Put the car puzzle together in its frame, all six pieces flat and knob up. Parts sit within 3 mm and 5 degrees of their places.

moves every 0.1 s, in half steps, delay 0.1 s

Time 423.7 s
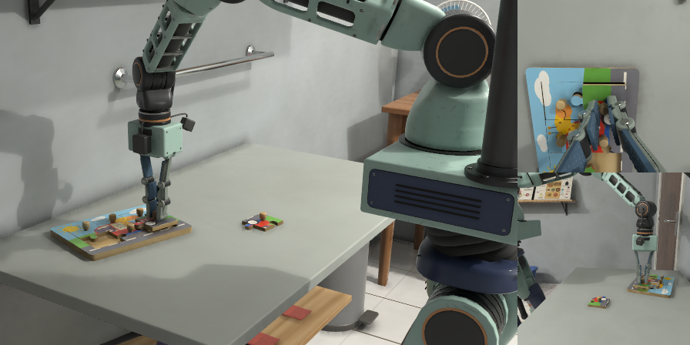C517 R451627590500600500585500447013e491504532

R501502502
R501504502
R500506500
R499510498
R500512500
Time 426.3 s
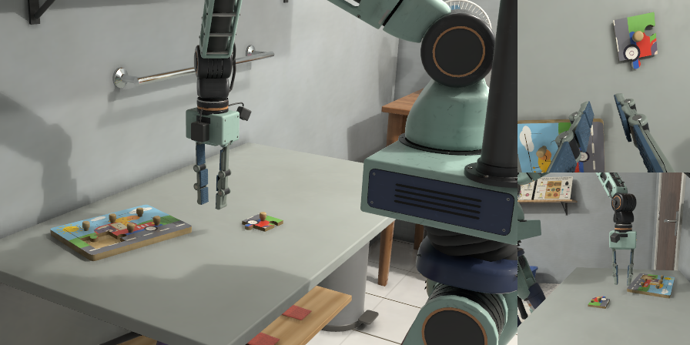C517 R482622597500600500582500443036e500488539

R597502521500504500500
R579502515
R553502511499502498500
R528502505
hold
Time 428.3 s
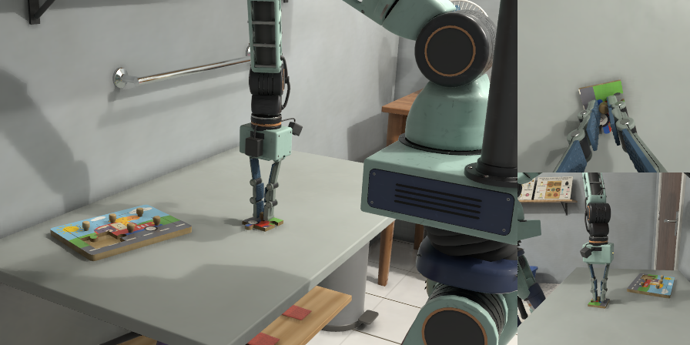C517 R506630603500600500581500441014e508487554

R500498500
R500486500e496494486
R500472500
R498466501
R500468500
R500480500
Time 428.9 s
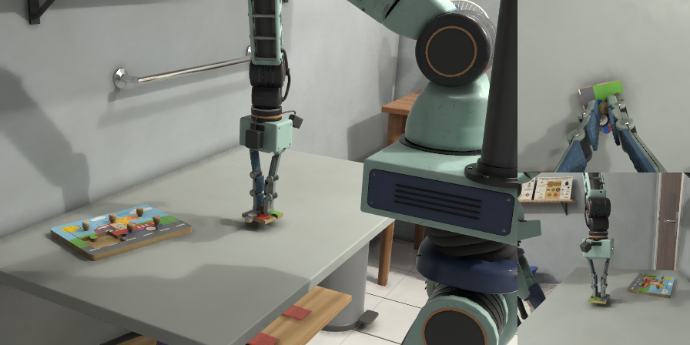C517 R506625603500600500581500441014e508484551

hold
hold
hold
R491494495500490500500
R478488490500476500500
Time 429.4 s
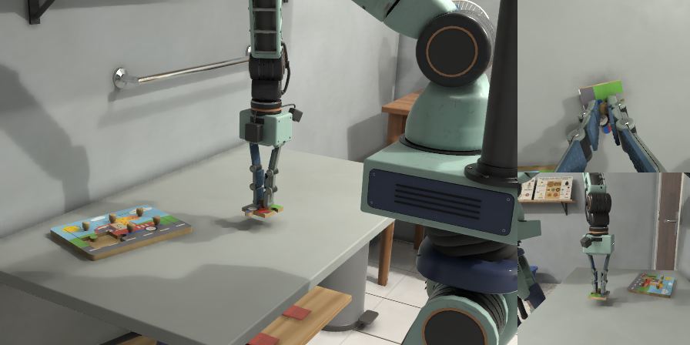C517 R506623603500600500581500441014e508483549

R460482483500456500500
R441480476500438500500
R432484471499428498500
R428492471499424498500
R428498471500424500500
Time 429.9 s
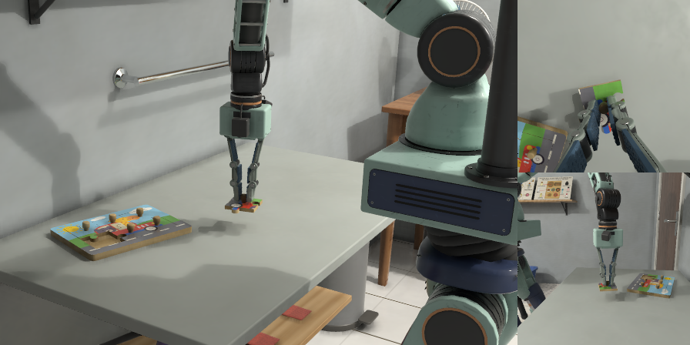C517 R494618597500600500599500484014e508480544

R427500469501422502500
R430500470501422502500
R428500471498424501500
R428500471498424501500e485514491
R430500470500424500500e484514489
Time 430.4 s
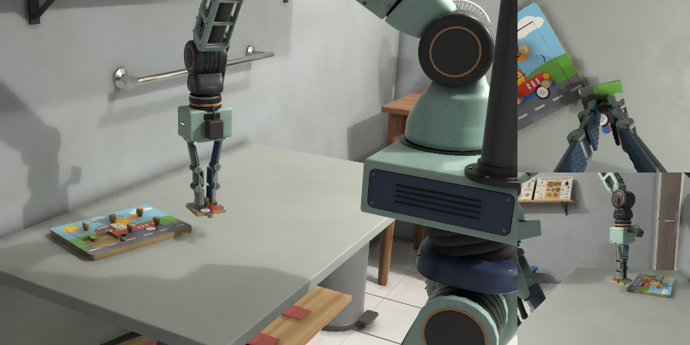C517 R474618589500600500583500555014e506481542

R429500468501424502500
R430500470501424502500
R428500471500422500500
R428500471500422500500
R429500468500424500500
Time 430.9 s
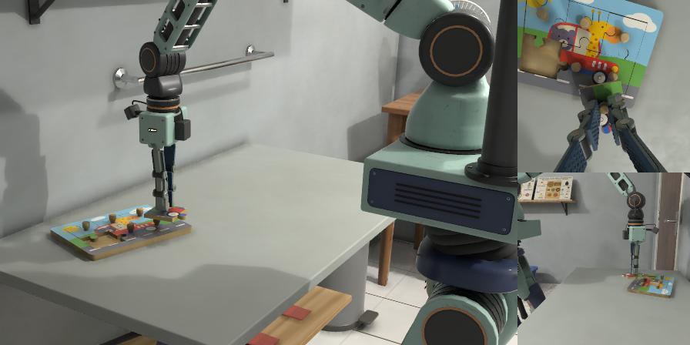C517 R454618580500600500524500597014e502486540

R430500470500424500500
R428500471500424500500
R430504470501424502500
R437516471499432503500
R446528476498442501500
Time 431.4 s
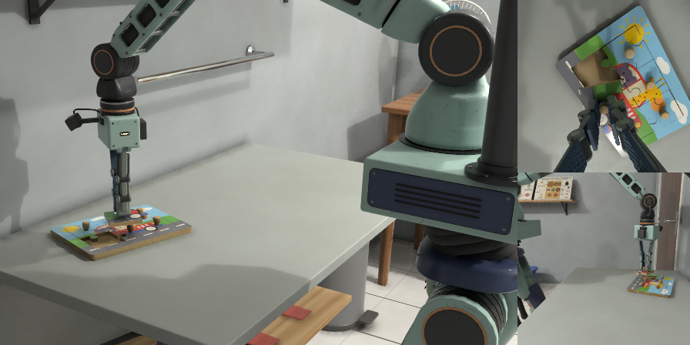C517 R435618571500600500452500588014e497495541

R468536486500466500500
R489534494501488502500
R497518499
R501506502
hold
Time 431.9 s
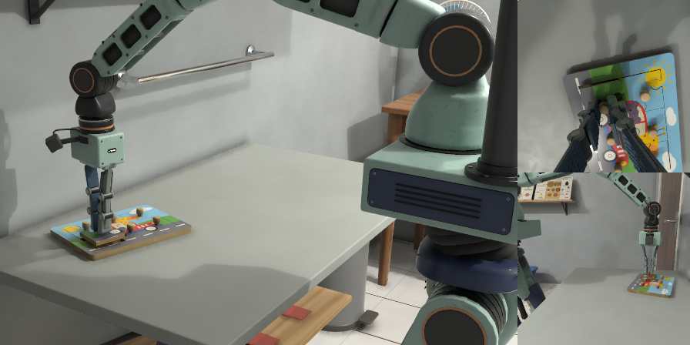C517 R427626568500600500429500570014e494505542

hold
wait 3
R501500497
R502502495
R500504496
R500504500
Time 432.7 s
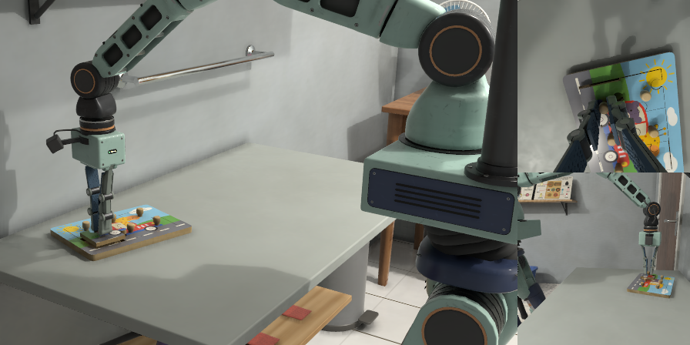C517 R427626567500600500429500571014e494504542

R500506500
R500508500
R500512500
R500512500e492512492
R500508500e495508493
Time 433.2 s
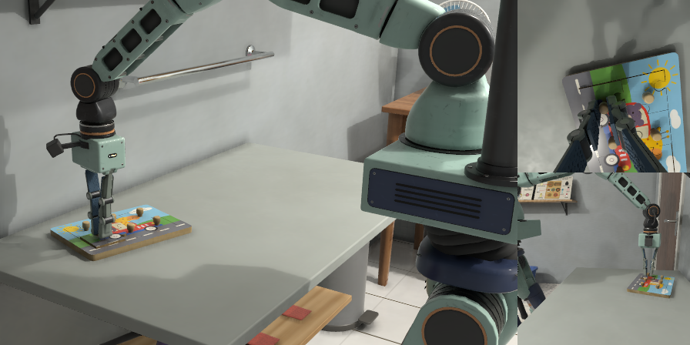C517 R427628567500600500429500571014e494506542

hold
hold
R500502500500498500522
hold
R500502500500500500500
